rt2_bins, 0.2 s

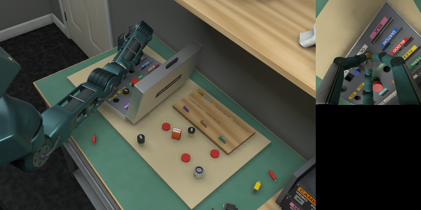R 606 374 956, 11 14 -99, 40 -91 -8, 17, tips 0 -14 152, 15 9 152, -16 9 152. Base. Camera 92 -593 1900, 38 55 -75, 83 -55 1

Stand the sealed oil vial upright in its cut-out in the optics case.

0 127 128 126 126 128 128 252 128 128 128 128 128 127 128 128 128 128 128 128
